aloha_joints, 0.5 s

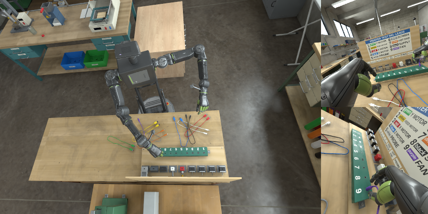R joints 72 -1 -54 32 60 -55 -17, 693 -3 89, 2 1 -100, 77 63 2, 24, tips 15 26 124, 25 65 126, 6 66 125, -10 41 62, -22 40 56. L joints 51 94 -61 108 130 -12 -18, 501 385 228, 43 -45 -78, -88 0 -48, 13, tips 15 -27 125, 16 -67 126, 7 -43 74, -10 -40 66, -22 -39 59. Torso joints 465. Base. Camera 1019 145 1492, -46 -3 -89, 23 96 -15
[0.884, 1.639, -1.070, 1.880, 2.267, -0.204, -0.317, 0.13, 0.015, -0.027, 0.125, 0.016, -0.067, 0.126, 0.007, -0.043, 0.074, -0.010, -0.040, 0.066, -0.022, -0.039, 0.059, 1.256, -0.010, -0.937, 0.554, 1.054, -0.957, -0.295, 0.25, 0.015, 0.026, 0.124, 0.025, 0.065, 0.126, 0.006, 0.066, 0.125, -0.010, 0.041, 0.062, -0.022, 0.040, 0.056, 0.465, 0.000, 0.000, 0.000]

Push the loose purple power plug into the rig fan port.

[0.882, 1.640, -1.068, 1.883, 2.260, -0.203, -0.310, 0.13, 0.016, -0.027, 0.125, 0.015, -0.066, 0.126, 0.006, -0.043, 0.074, -0.010, -0.040, 0.066, -0.021, -0.039, 0.059, 1.274, 0.111, -0.961, 0.783, 1.073, -1.051, -0.148, 0.36, 0.015, 0.022, 0.124, 0.024, 0.071, 0.125, 0.007, 0.071, 0.125, -0.010, 0.041, 0.065, -0.022, 0.040, 0.059, 0.465, 0.000, 0.000, 0.000]
